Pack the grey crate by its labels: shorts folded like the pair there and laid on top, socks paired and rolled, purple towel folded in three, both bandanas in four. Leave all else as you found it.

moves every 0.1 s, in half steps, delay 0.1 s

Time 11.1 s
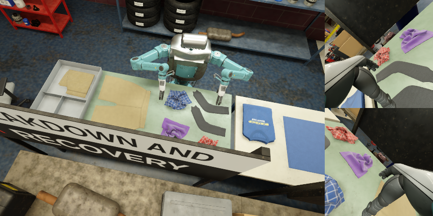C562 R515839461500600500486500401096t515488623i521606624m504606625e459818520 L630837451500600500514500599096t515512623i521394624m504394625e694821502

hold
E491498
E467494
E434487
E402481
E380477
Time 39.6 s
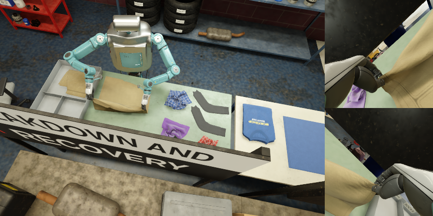C562 R370847450497598479487479403000t521544622i522559626m504549623e320821531 L477871442497598479514521597000t515459622i520444625m503446624e540839520

R507500462500498500500 L509500468500498500500 B484502495
R509498462498498500500 L509498470498498500500 B484502495
R509500462498498500500e519502474 L509500470498498500500 B484502495
R507502460500498500500e517498474 L509500468500496500500 B483502495
R507500460500498500500 L507500468e488486486 B483502495
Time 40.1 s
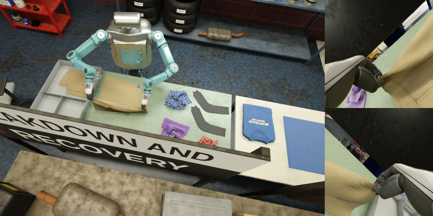C562 R369847450497598479486479403000t521544622i522559626m504549623e325823536 L477871442497598479514522597000t515459622i520444625m503446624e536837524

R509498460 L508498468 B483502495
R508498460498498500500 L510500468500498500500 B484502495
R508500460498496500500 L508500468 B484502495
R506500460 L508500468498498500500 B484502495
R508500462500498500500 L508500470 B484502495
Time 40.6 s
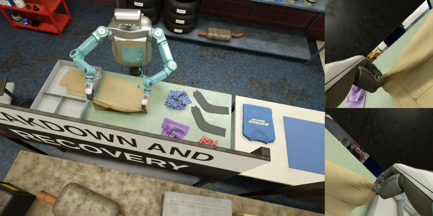C562 R369847450497598479487479403000t521544622i522559626m504549623e330823540 L477871442497598479514521597000t515459622i520444625m503446624e532834528

R508498462500498500500 L508498470500498500500 B484502495
R508500462 L508498470500498500500 B484502495
R506500464500498500500 L508500470500496500500 B485501495
R507500468 L508500472 B486501496
R505500468498498500500 L507500474 B487502496
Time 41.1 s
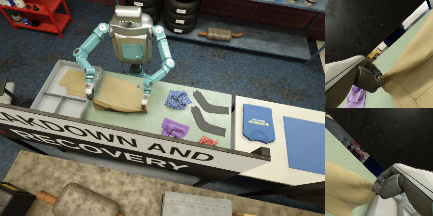C562 R369847450497598479487479403000t521544622i522559626m504549623e337823545 L476871442497598479513521597000t515459622i520444625m503446624e527833533

R505498468498498500500 L507500476 B487502496
R507498470 L507500478498498500500 B487501496
R505500472500498500500 L505498478 B488501496
R503500474 L505500478500498500500 B490501497
R505500476 L505500480 B491501497
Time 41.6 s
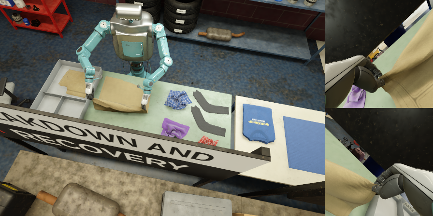C562 R369847450497598479487479403000t521544622i522559626m504549623e342822548 L476871442497598479514522597000t515459622i520444625m503446624e523830536

R505500478 L505502484500498500500 B491501497
R503498482 L503498486 B492501497
R501498484500498500500 L503498486 B493501498
R503500486 L503500488 B494501499
R503500488 L504500490 B495501499
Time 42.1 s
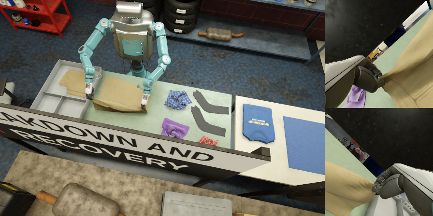C562 R369847450497598479486479403000t521544622i522559626m504549623e347820550 L476871442497598479514521597000t515459622i520444625m503446624e519828538

R502500492 L502498494 B496500499
R500500494 L502500494 B497500499
R500500496 L500500496500498500500
L502500498
hold
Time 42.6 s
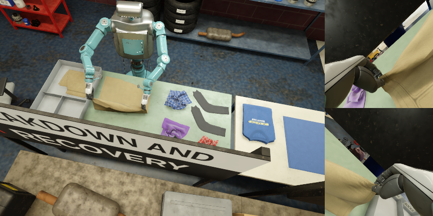C562 R369847450497598479487479403000t521544622i522559626m504549623e349820551 L476871442497598479514521597000t515459622i520444625m503446624e517827539

hold
hold
hold
hold
R500500500
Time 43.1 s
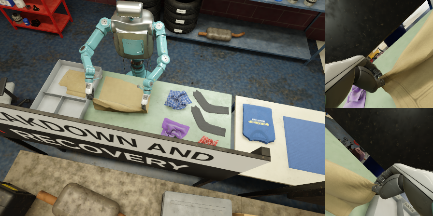C562 R369847450497598479487479403000t521544622i522559626m504549623e349820551 L477871442497598479513521597000t515459622i520444625m503446624e517828539

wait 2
R503492512498500500500 L502496506498500500500
R505484524496500500500 L503492514496500500500
R506476540494500500500 L505490524494500500500
R508476550494500500500 L505488528494500502500
R509480554492500500500 L507490530494500502500
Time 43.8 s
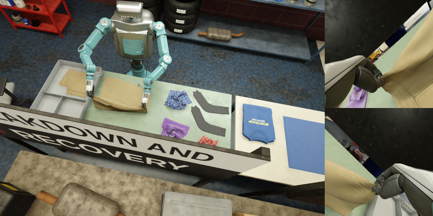C562 R370843456497597476487476404000t521544622i522559626m504549623e345821554 L477869445497597476513524596000t515459622i520444625m503446624e521829541

R509484554492500500500 L505492530492500502500
R509492556492500500500 L505496528492500500500
R507500556494500500500 L505500528492500500500
R507508556492498502500 L505504530492500502500
R509514556492498502500 L505506530492500502500
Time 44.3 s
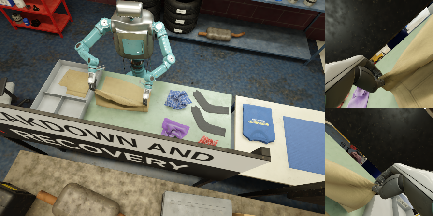C562 R372841470496595468487468406000t521544622i522559626m504549623e335824563 L479868453496595469512532594000t515459622i520444625m503446624e531834546

R509522556492500500500e472510539 L505510528492500500500
R507526554492500500500 L505510528490500500500
R507530552492500500500 L505510526490500500500
R509530552492500500500 L503512526492502502500
R506530550492500502500m501494497 L503514524492502502500
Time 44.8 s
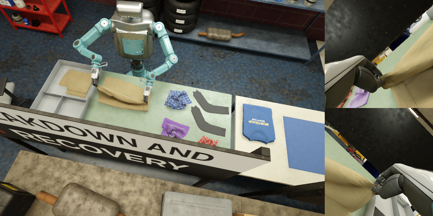C562 R374847484495592461488460409000t521544622i522559626m504549623e328828574 L480870460495592461512539591000t515459622i520444625m503446624e537840552

R506532548492500502500 L503514524492500500500e517514519
R506534546492500500500 L505514524492500500500e515512519
R506536544494500500500 L503516522492500500500e513514521
R506540544494500500500 L505518522492500502500
R506542544494500500500 L503520522494500500500
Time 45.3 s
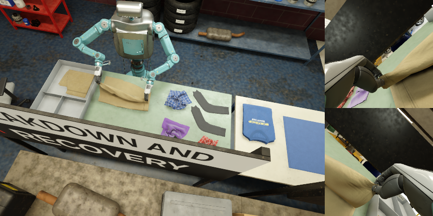C562 R376856496494589454488454412000t521544622i522559626m505550623e324831584 L481874466494589454512546588000t515459622i520444625m503446624e541844558

R506542542494500502500 L503518520494500500500
R506542540492500502500 L503518518492500500500
R506544540494500500500 L505518518492500502500
R506544540494500500500e495510526 L503518520494500502500
R504544538494500500500 L503518518494500500500
